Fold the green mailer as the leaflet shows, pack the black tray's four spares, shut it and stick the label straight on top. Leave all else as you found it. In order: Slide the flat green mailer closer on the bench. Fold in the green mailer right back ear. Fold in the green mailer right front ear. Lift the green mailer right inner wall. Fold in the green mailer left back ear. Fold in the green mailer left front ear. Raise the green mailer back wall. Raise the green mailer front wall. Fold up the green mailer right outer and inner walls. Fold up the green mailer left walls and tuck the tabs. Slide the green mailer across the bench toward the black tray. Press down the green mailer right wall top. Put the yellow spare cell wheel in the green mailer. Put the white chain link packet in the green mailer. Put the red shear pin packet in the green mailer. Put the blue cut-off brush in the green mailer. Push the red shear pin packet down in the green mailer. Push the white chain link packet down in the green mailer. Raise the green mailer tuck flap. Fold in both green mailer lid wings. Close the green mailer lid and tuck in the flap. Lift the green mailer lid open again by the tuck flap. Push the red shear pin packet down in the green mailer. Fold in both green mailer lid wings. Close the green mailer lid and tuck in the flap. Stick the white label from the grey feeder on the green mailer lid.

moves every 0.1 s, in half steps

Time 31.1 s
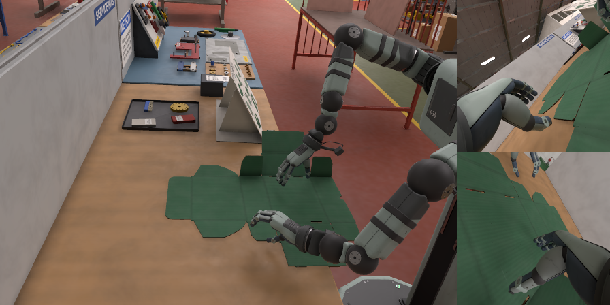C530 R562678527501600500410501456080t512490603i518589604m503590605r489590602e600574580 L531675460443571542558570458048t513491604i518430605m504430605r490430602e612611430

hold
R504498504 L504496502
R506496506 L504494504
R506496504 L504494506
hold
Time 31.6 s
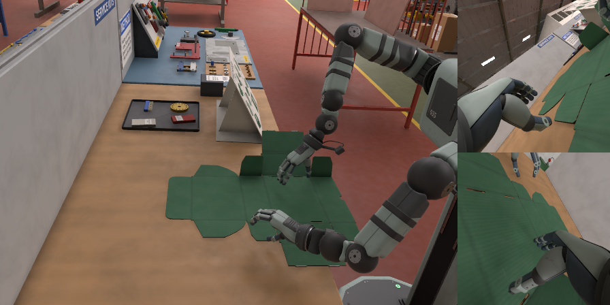C530 R563678527501600500410501456080t512490603i518589604m503590605r489590602e600574581 L531674461443571541558570458048t513491604i518430605m504430605r490430602e611610430

R504500502
hold
R502500502
R502506502 L504506502
R502518502 L504520506
R502528502e492530502 L504520506
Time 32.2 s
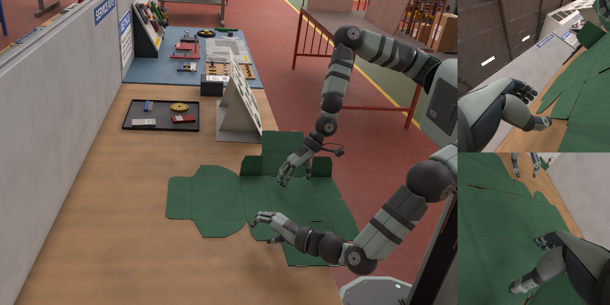C530 R563680527501600500410501456080t512490603i518589604m503590605r489590602e599575580 L531676461443571541557570458048t513491604i518430605m504430605r490430602e612612431

R502530502500500502500
R504520502499500510500
R506506502497500520500
R508502502497500524500 L504498502
R508502502498500526500
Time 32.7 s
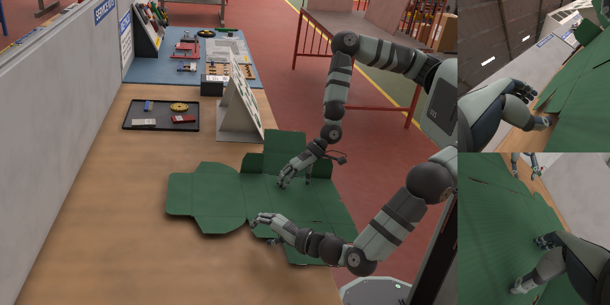C530 R563684527488599499411489456080t512489603i518589604m503590605r489590602e598580581 L531677461443571541557571458048t513491604i518430605m504430605r490430602e612614431

R506502504499500520500t501501501 L501498512
L500498526
R502506502500500498500 L498498534
R500508502501500488500 L498496534
R500510502501500480500 L501498524
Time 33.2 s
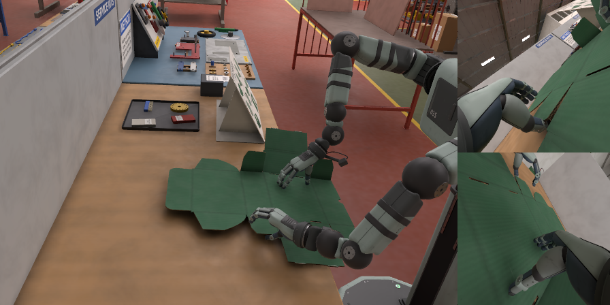C530 R563684527486599499411487457080t512488603i518589604m503590605r489590602e598581580 L531677467443571541557570458049t510492604i518430605m504430605r490430602e610612434

R500512502501500476500t502502501 L503498516
R500514502501498478500t502503501 L503498514
R502514504501498482500 L501496512t505499501
R506516504501500488500t503504501m501500501 L499484518500502498500
Rt502502501m501499502 L496464526496504494500t507498501
